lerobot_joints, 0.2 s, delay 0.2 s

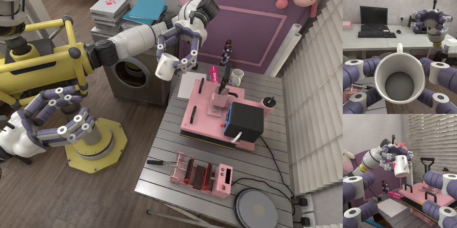R joints 62 7 -34 107 -76 57 -109, 527 199 439, -25 97 6, 97 25 -7, 83, tips 29 -54 234, 29 54 234, -29 54 234, -29 -54 234. L joints 103 111 -64 112 -25 74 -127, 428 584 437, 50 -81 -31, -82 -56 11, 59, tips 30 42 234, 29 -43 234, -29 -42 234, -29 42 233. Torso joints 390. Camera 1009 333 949, -52 24 -82, 40 92 2
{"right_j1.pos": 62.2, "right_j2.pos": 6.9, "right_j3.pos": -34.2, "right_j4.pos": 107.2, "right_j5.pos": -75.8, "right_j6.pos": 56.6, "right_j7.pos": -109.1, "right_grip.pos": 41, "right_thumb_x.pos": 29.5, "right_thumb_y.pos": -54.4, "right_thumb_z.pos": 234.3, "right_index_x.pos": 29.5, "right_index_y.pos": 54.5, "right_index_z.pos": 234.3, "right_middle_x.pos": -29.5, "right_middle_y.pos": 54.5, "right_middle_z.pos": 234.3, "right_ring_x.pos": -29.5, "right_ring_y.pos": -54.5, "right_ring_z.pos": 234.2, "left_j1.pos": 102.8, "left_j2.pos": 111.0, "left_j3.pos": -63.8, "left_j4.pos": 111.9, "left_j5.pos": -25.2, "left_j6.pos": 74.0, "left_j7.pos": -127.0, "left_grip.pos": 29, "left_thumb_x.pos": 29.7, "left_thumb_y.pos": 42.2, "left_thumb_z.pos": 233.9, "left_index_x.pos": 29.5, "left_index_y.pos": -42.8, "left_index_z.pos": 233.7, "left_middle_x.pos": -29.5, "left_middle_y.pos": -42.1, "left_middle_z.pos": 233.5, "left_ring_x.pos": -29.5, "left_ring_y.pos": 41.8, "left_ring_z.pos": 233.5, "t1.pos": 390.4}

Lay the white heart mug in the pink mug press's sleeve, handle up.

{"right_j1.pos": 55.3, "right_j2.pos": 1.3, "right_j3.pos": -34.8, "right_j4.pos": 107.2, "right_j5.pos": -76.8, "right_j6.pos": 49.8, "right_j7.pos": -113.0, "right_grip.pos": 41, "right_thumb_x.pos": 29.5, "right_thumb_y.pos": -54.6, "right_thumb_z.pos": 234.3, "right_index_x.pos": 29.5, "right_index_y.pos": 54.9, "right_index_z.pos": 234.3, "right_middle_x.pos": -29.5, "right_middle_y.pos": 54.9, "right_middle_z.pos": 234.3, "right_ring_x.pos": -29.5, "right_ring_y.pos": -54.9, "right_ring_z.pos": 234.3, "left_j1.pos": 106.3, "left_j2.pos": 107.5, "left_j3.pos": -71.5, "left_j4.pos": 118.6, "left_j5.pos": -15.6, "left_j6.pos": 60.6, "left_j7.pos": -132.1, "left_grip.pos": 22, "left_thumb_x.pos": 29.5, "left_thumb_y.pos": 19.0, "left_thumb_z.pos": 226.7, "left_index_x.pos": 29.5, "left_index_y.pos": -9.6, "left_index_z.pos": 222.6, "left_middle_x.pos": -29.5, "left_middle_y.pos": -9.9, "left_middle_z.pos": 222.4, "left_ring_x.pos": -29.5, "left_ring_y.pos": 9.4, "left_ring_z.pos": 223.3, "t1.pos": 389.7}
